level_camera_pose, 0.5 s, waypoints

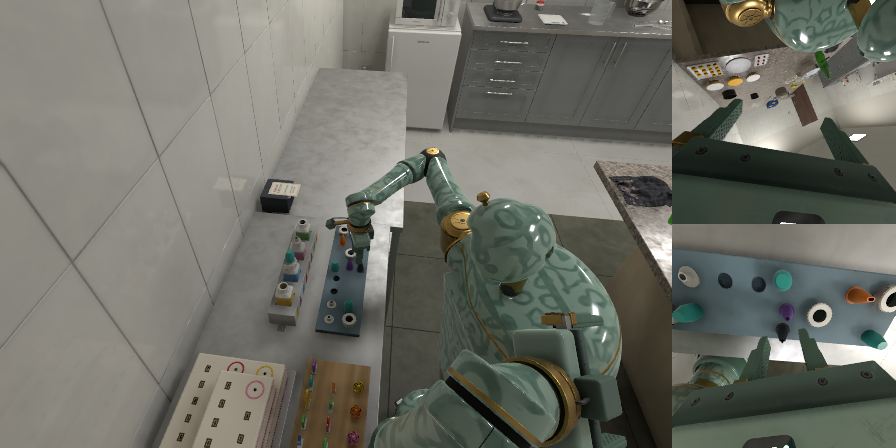R 68 937 837, -1 100 0, -19 0 98, 40. L 282 410 188, 81 48 34, -4 -54 84, 110. Base. Camera 1846, 0 69 72, 100 0 0
R517734459499600500481500598040 L570602297581548534496446584110 B500500500

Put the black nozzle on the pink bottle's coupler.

R520737459500600500475500597041
